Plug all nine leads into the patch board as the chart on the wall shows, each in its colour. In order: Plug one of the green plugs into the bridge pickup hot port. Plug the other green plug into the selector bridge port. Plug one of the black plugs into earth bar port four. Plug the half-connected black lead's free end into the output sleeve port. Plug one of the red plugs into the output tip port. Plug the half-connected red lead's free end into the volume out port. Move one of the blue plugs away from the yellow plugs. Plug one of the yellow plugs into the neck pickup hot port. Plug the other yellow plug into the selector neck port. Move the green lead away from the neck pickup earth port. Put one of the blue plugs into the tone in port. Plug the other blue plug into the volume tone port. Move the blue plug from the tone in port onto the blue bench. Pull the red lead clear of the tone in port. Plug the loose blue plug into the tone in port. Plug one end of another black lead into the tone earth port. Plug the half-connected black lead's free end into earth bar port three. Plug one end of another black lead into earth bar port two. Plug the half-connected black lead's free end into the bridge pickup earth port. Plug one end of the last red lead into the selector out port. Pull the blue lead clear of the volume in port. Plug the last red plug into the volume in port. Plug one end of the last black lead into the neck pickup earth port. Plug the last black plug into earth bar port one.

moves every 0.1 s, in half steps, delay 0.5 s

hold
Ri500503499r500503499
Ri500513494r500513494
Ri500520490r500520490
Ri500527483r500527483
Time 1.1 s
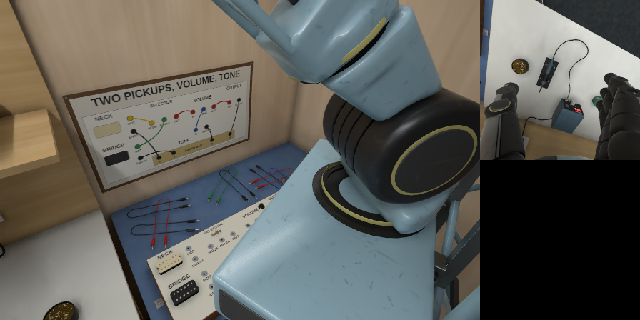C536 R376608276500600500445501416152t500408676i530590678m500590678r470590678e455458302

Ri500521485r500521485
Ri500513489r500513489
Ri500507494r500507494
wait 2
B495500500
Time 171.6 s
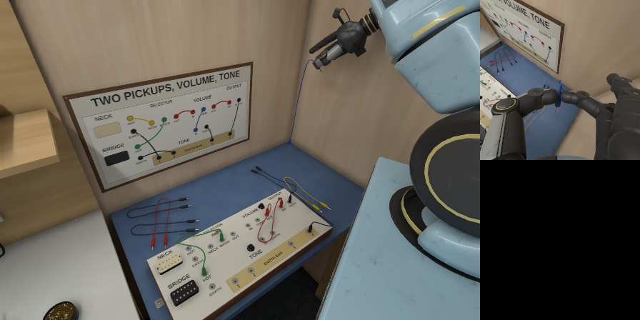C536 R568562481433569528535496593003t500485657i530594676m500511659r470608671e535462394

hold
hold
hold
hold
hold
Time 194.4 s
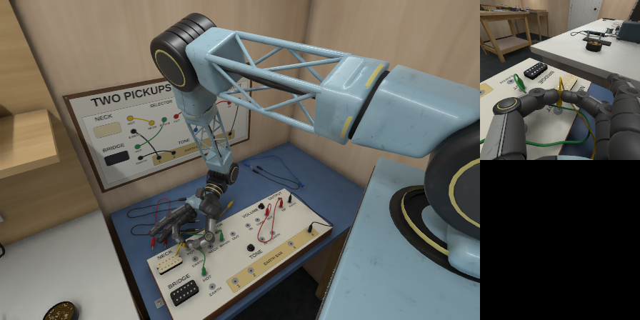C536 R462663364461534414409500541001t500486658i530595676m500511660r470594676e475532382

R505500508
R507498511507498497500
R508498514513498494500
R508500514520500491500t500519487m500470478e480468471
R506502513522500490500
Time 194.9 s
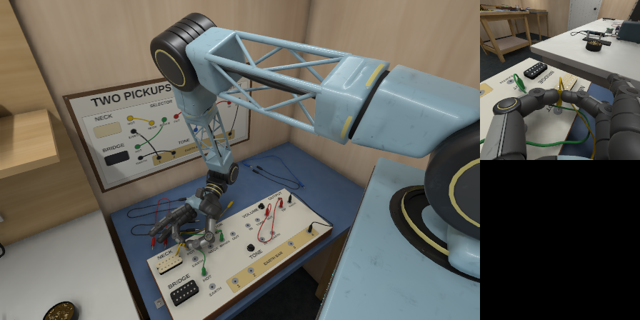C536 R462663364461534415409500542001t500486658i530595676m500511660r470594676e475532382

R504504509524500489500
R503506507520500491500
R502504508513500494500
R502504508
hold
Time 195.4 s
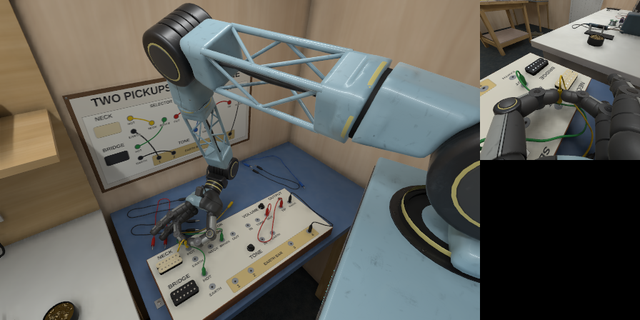C536 R463663366463545419409500541002t500486659i530595676m500512662r470594676e472526377

hold
R503506507
R502510508
R502516508
R503520507
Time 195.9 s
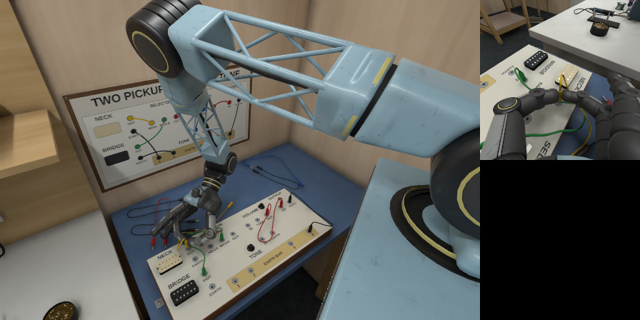C536 R463663366466554423409500541002t500486659i530595676m500512662r470594676e470522373

R501520506
R502520504
R502518504
hold
hold
hold
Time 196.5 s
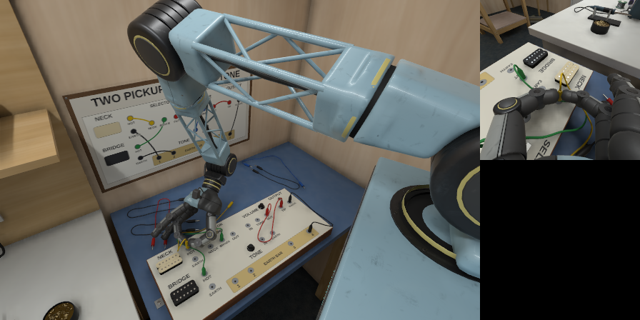C536 R463665367466554423409500541003t500486659i530595676m500512662r470594676e470524373

hold
Rt500517488i500503498m500471479r500503499
R501508503t500507494i500514492m500485489r500514493
R501506503t500496499i500522486m500501496r500519489
R502504504t500492500i500520487m500508498r500521487
Rt500492500i500515489m500509499r500518487
R501494503t500492500i500510492
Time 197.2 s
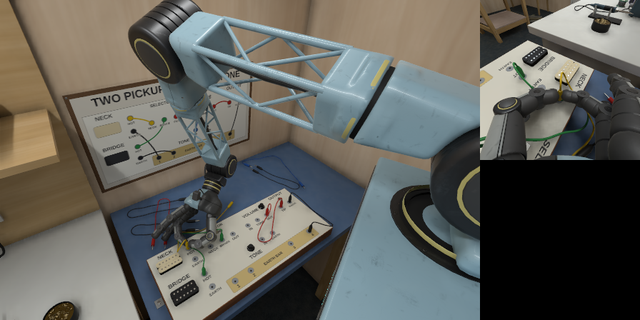C536 R463666367466554423409500541003t500486659i530596676m500512662r470595676e470525374

R503486507m500502501
R507474516503500499500r500503497
R517456534509500496500t500498500
R523438550517500492500r500504496
R527434562526500488500t500501501
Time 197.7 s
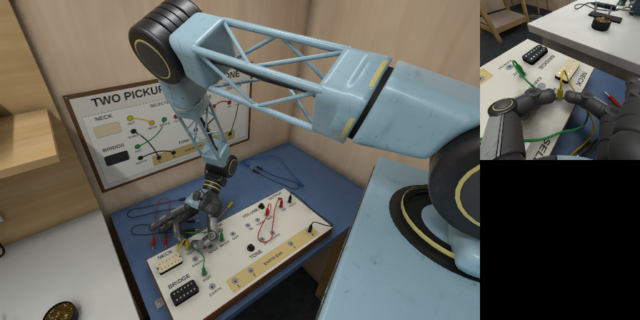C536 R463667367466554423409500541018t500478658i530622659m500520659r470622660e470525374

R530440568533498485500t500502501
R536456582536498484500t500503500
R542474592537498483500
R545490599538498481500
R544496600538498481500
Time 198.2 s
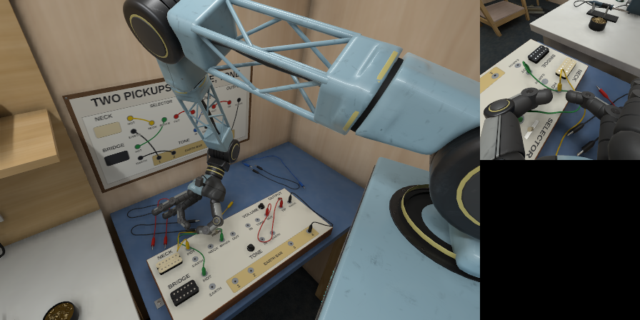C536 R468655377468565431409500541021t500475658i530625657m500520660r470622660e470510370

R545498599538498481500
R546500600538500484500
R545510599538500484500
R544520596539498482500
R537530584538498481500
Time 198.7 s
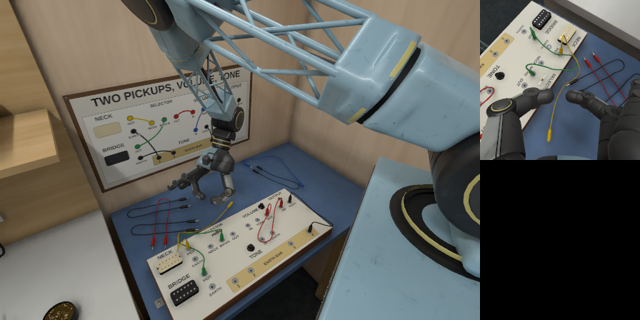C536 R477649399479585452409500540019t500478658i530625657m500520660r470622660e470500364

R532534569536500484500
R523532550529500487500
R517524534520498491500
R507514516512498496500
hold
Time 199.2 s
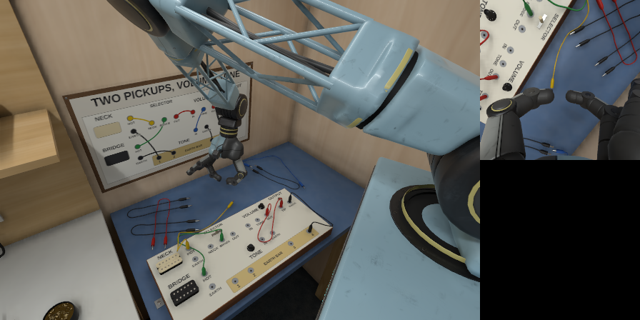C536 R490652427494599485408500540019t500478658i530625657m500520660r470622660e466503359

hold
hold
hold
R498514480
R497528460500502500500
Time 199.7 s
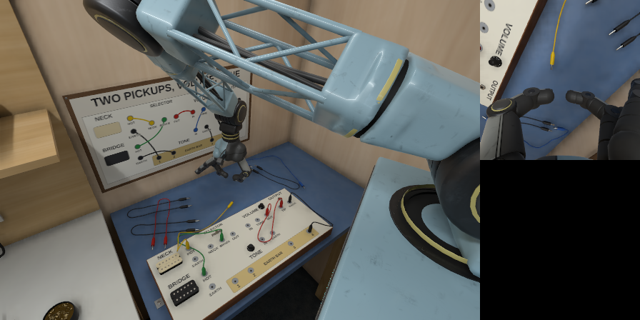C536 R494657435500600500408500539019t500478658i530625657m500520660r470622660e463508357

R497540451
R497544456e486524482
R498550461
R496552465
R496556469
